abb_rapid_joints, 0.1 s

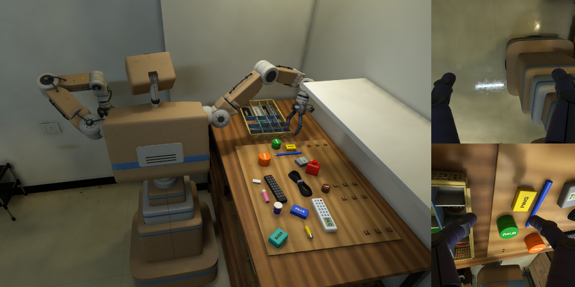R joints -7 135 -67 70 -65 77 -138, 49 -663 85, -25 30 -92, -97 -8 24, 71, tips 0 -44 146, 0 43 147. L joints 132 45 -99 135 -84 28 -90, 307 270 25, 0 0 -100, 0 -100 0, 126, tips 0 75 146, 0 -74 147. Torso joints 275. Base. Camera -1036 -63 882, 78 -15 -60, -18 -98 1
T_ROB_R: MoveAbsJ [-6.8,134.5,-66.8,69.5,-64.8,77.3,-137.9], vmax, fine, tool0;
T_ROB_R: g_MoveTo 70.9;
T_ROB_R: Set_thumb [0.0,-44.2,146.2];
T_ROB_R: Set_index [0.0,43.4,146.7];
T_ROB_L: MoveAbsJ [131.9,45.5,-99.1,135.5,-83.7,28.0,-90.2], vmax, fine, tool0;
T_ROB_L: g_MoveTo 126.1;
T_ROB_L: Set_thumb [0.0,74.6,146.0];
T_ROB_L: Set_index [0.0,-74.0,146.6];
Set_torso [274.8];
Set_base [0.0,0.0,0.0];

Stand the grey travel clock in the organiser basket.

T_ROB_R: MoveAbsJ [-8.2,129.2,-80.5,64.1,-55.7,86.2,-145.6], vmax, fine, tool0;
T_ROB_R: g_MoveTo 71.4;
T_ROB_R: Set_thumb [0.0,-44.3,146.2];
T_ROB_R: Set_index [0.0,43.9,146.7];
Set_base [0.1,0.0,0.0];
